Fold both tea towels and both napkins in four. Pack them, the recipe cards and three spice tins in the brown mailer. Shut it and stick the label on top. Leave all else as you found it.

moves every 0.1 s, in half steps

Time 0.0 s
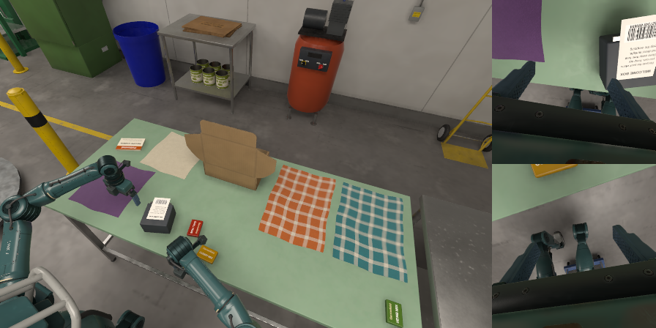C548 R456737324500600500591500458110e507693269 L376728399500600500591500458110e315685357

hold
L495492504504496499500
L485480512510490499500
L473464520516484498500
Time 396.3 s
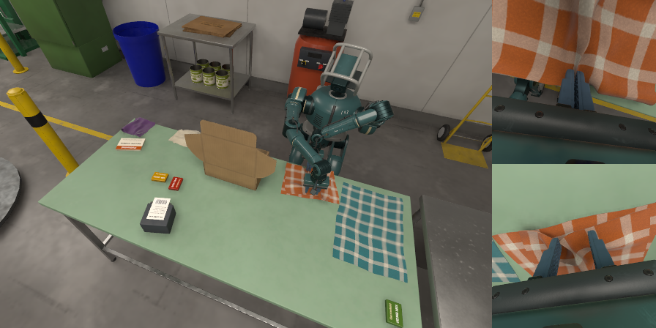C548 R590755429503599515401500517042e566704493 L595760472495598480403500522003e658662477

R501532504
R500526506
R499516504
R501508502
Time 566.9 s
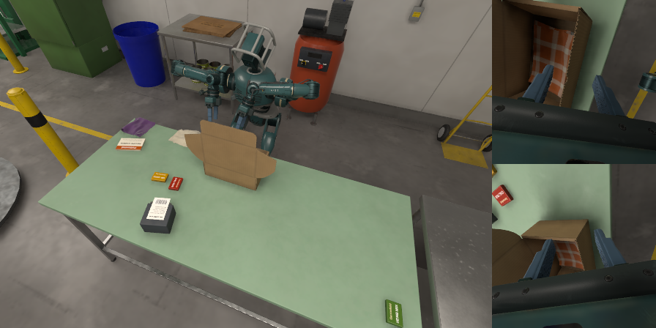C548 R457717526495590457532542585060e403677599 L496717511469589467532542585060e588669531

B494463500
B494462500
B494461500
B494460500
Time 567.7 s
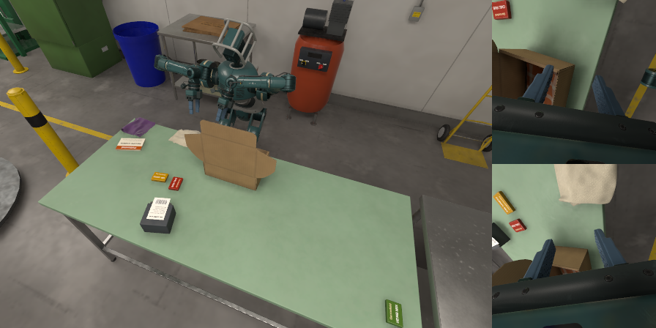C548 R429717543495590457532542585060e374677615 L467717528469589467532542585060e559669548

B494458500
B493458500
B493458500
B493458500
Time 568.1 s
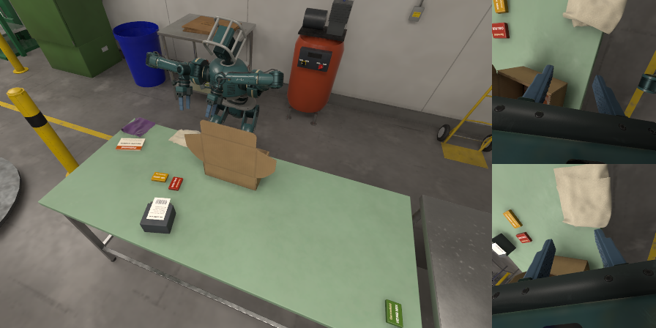C548 R413717552495590457532542585060e359677624 L452717537469589467532542585060e544669557

B494459500
B494459500
B494460500
B494461500
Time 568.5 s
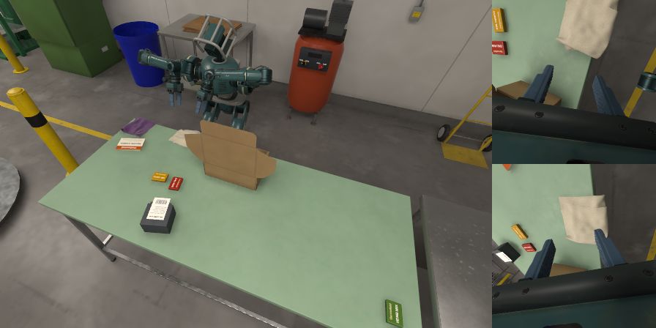C548 R398717560495590457532542585060e344677632 L437717546469589467532542585060e529669565

B494462500
B494463500
B494465500
B494466500
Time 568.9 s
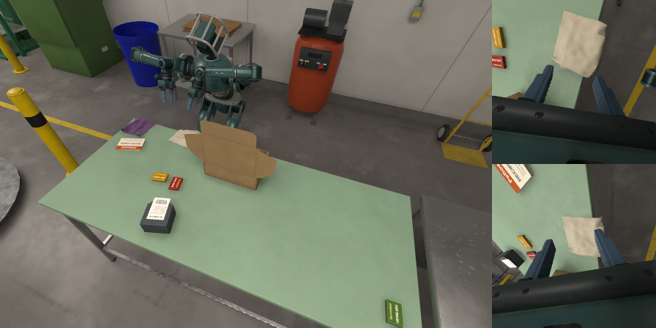C548 R385717568495590457532542585060e331677640 L423717554469589467532542585060e515669573

B495468500
B495470500
B496472500
B496473500
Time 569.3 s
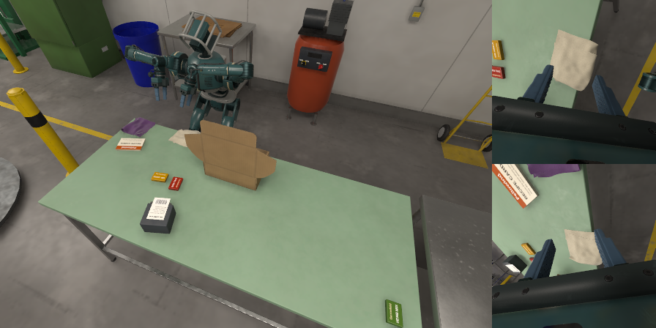C548 R374717574495590457532542585060e320677647 L412717560469589467532542585060e504669580

B496475500
B496477500
B497480500
B497482500
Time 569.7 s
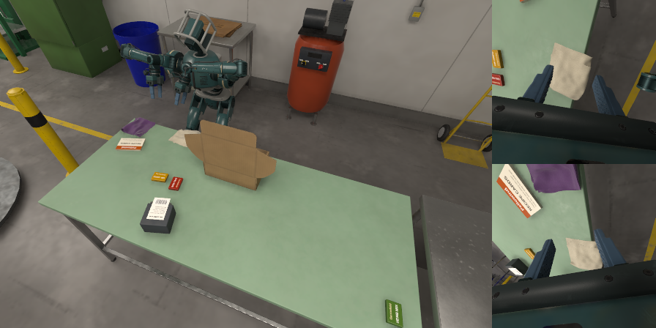C548 R365717579495590457532542585060e311677652 L404717565469589467532542585060e496669585

B498485500
B498487501
B498489500
B499492500
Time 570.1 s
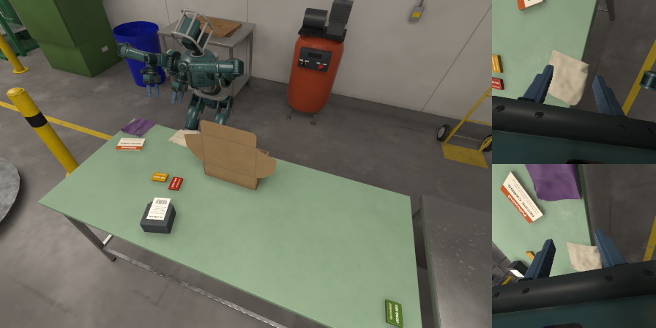C548 R360717582495590457532542585060e306677654 L399717568469589467532542585060e491669587

B499495500
B500497500
hold
hold
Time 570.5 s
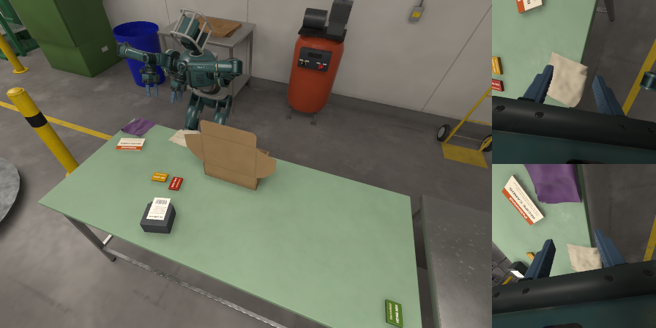C548 R359717583495590457532542585060e305677655 L397717568469589467532542585060e489669588

hold
hold
hold
R486514503497502503540 L514514493496498499524
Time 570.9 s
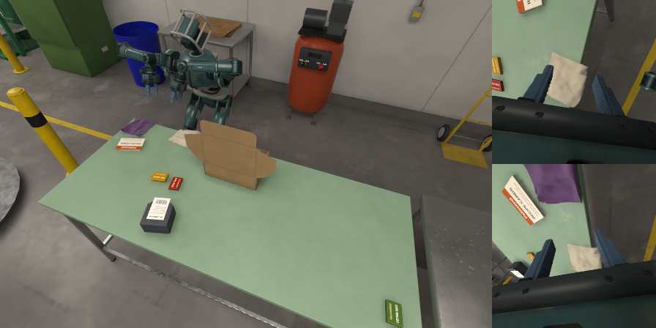C548 R359717583495590457532542585060e305677655 L397717568469589467532542585060e489669588

R472530504492502507500 L531528485489496498500
R455546505487504511500 L549546476482494496500
R447554506484504514500 L560554471477492495500
R441560508484506516500 L565560467475492496500
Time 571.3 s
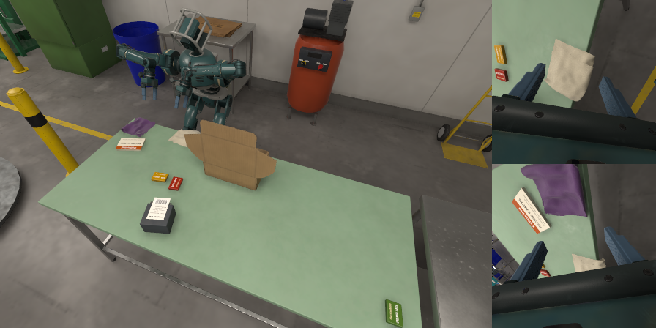C548 R351725584487586450531551580092e300681660 L407725564473586456530551581085e496672588

R443558507484506514500 L563558467475492496500e540520505
R456544507487504511500 L549546476482494496500
R470530506492502507500 L533530486488496496500
R484514503496502506500 L518514491
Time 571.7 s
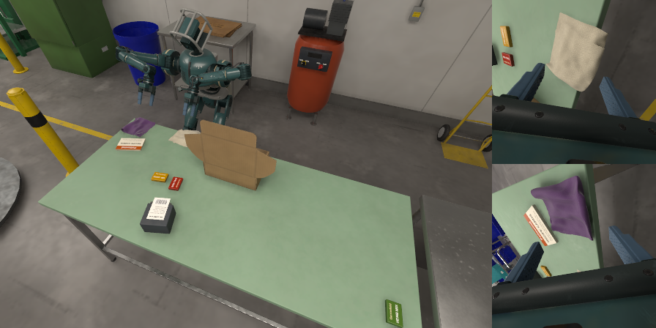C548 R341735585479579443529561574100e295687665 L417735559477579443528561574084e503676589

R494506500499500503500
hold
hold
hold
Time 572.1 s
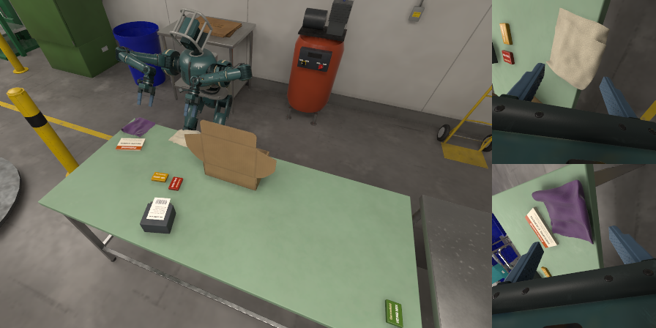C548 R341736585478579442528562574100e295687666 L418736558478579443528561574084e503676589

hold
R502500499
hold
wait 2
R499524496492500503500 L500524500492500503500
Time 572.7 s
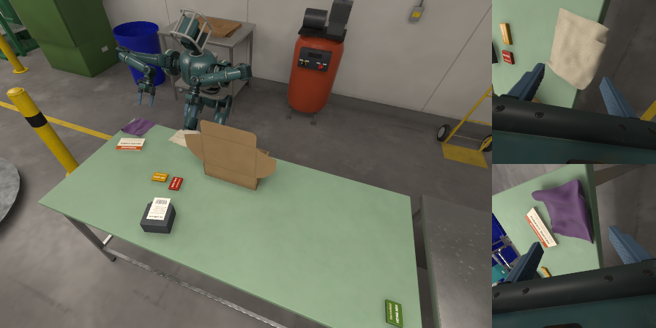C548 R341736585478579442528562574100e295687665 L418736558478579443528561574084e503676589

R497548492485500505500 L500546500485500505500
R497562491483500506500e495528491 L500560500482500509500
R497558491483500506500 L500556500482500509500
R497560491482500509500 L501556502482500509500
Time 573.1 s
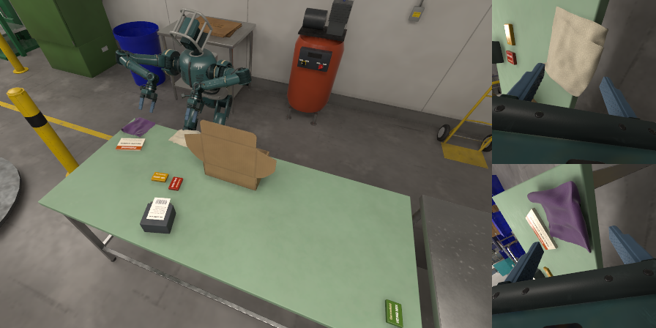C548 R340746583475571434525571566100e294693663 L418746558475571434525571566084e502682585

R497556491484500508500 L498552501484500508500
R499536496489500504500 L498534501489500504500
hold
hold
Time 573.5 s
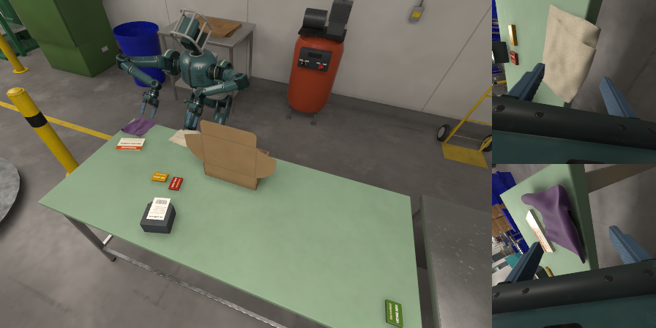C548 R340754582473564428523577560100e293699661 L418754558473564428523577560084e499688582

R500500500
R499502498 L499502498500500500512
R498506494 L493514487e488500496
R497512492 L488528477
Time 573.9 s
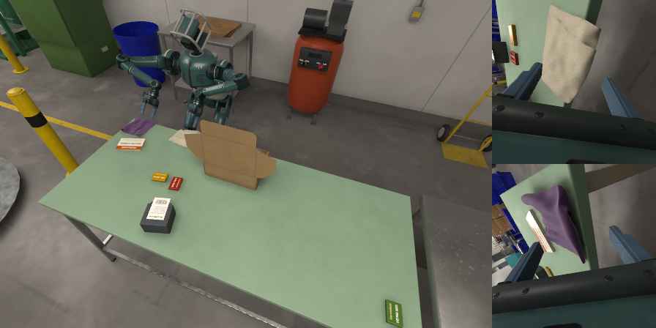C548 R340755582473564428523577560100e293699661 L417754558473564428523577560096e499688582

R494518489 L484540472
R493522487 L485544469e488538483
R495524485 L486536467e497544486
R495526485 L488526466501500502500
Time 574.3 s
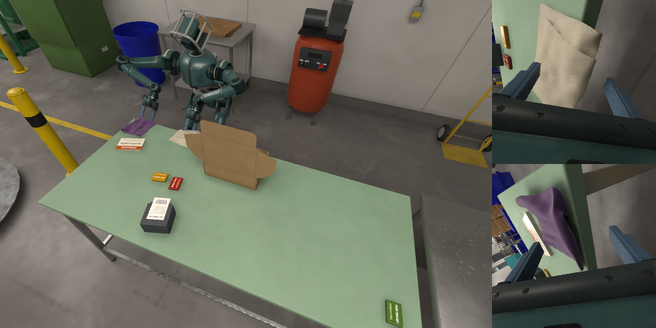C548 R339759579473564428523577560100e294701659 L414763551473564428523577560096e495694579

R495526485 L486516467
R493524486 L485506469
R495522485 L489498476
R495520487 L495494485500500500492
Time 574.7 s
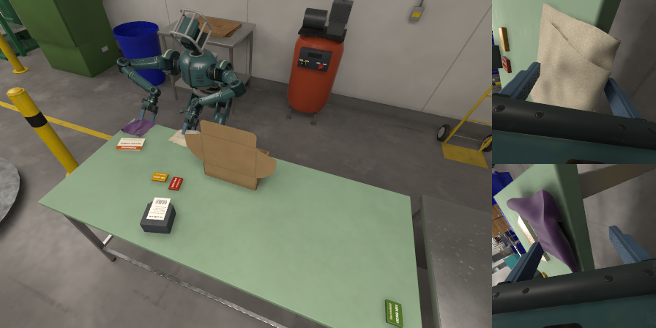C548 R337764576473564428523577560100e294704658 L412765545473564428523577560096e494696578

R496516489 L501486497
R495514491e506502492 L503478509500500500480
R495512491 L505474513
R497508492 L503476509500500500485
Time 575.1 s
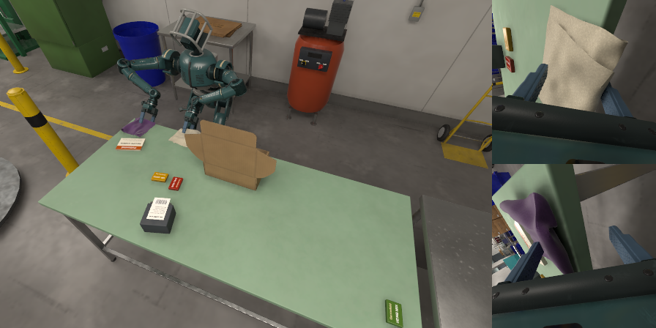C548 R337767574473564428523577560100e295705656 L412761546473564428523577560076e495694579

R499506496 L501480504
L501486502500500500485
R500502500 L501492502
L501496502500500500484
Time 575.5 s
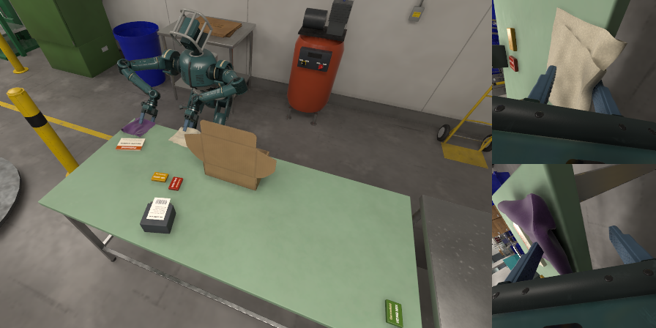C548 R336768574473564428523577560100e295705656 L413758546473564428523577560052e496693579

L503500503
L504504505500500500485
L503508508
L503508508500500500486
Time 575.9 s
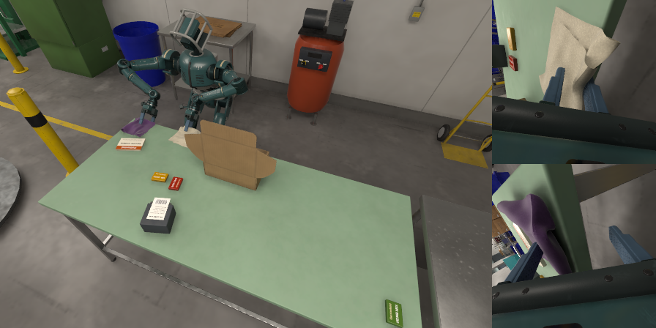C548 R336768574473564428523577560100e295705656 L413758547473564428523577560029e497693579

L503510508
L505510507500500500490
L503510508
L502506506500500500494
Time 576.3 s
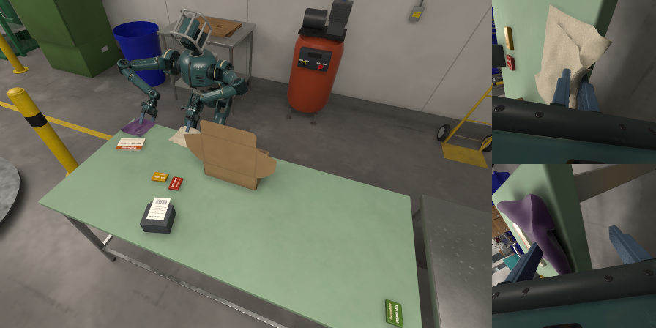C548 R336768574473564428523577560100e295705656 L414760549473564428523577560013e497694579

L502506506500500500494
L501506504500500500495
L501504502500500500495
hold
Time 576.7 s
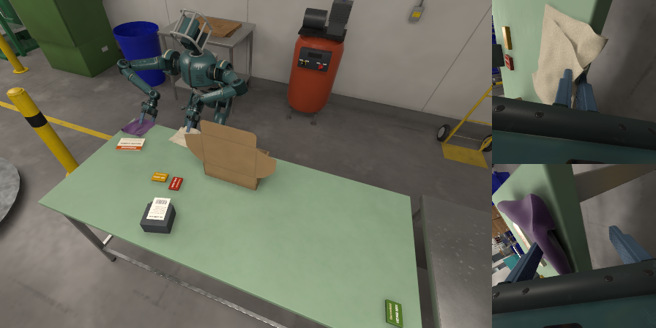C548 R336768574473564428523577560100e295705656 L414761550473564428523577560009e497695579

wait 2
R500502500
R500506500
R500512500
R500512500
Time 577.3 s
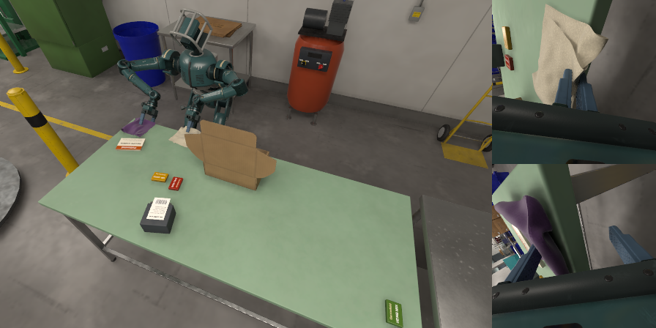C548 R336770574473564428523577560100e295706656 L414761550473564428523577560009e497695579

R500510500
R500508500
R500508500
R500508500
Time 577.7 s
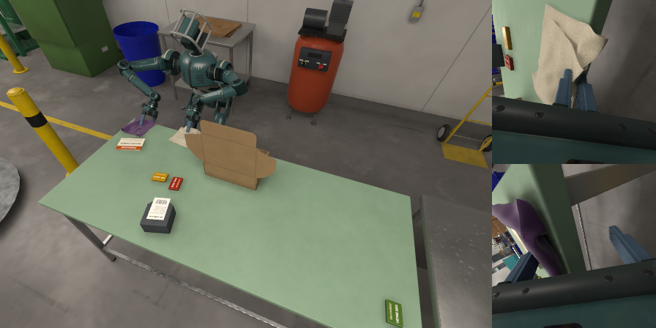C548 R336771574473564428523577560100e295707655 L414761550473564428523577560009e497695579

R500508500
R500510500
R500500500
hold
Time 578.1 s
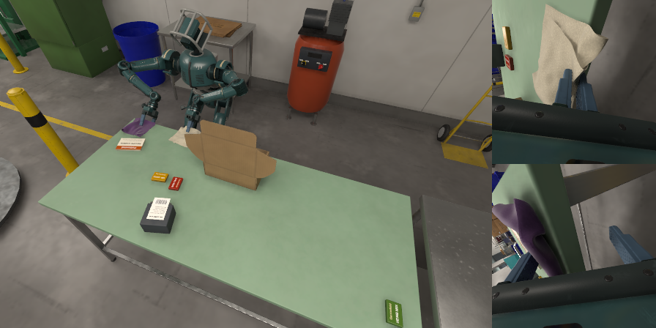C548 R336771574473564428522577560100e295708655 L414761550473564428523577560009e497695579

hold
hold
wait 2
R501502504
R503502508502502499500
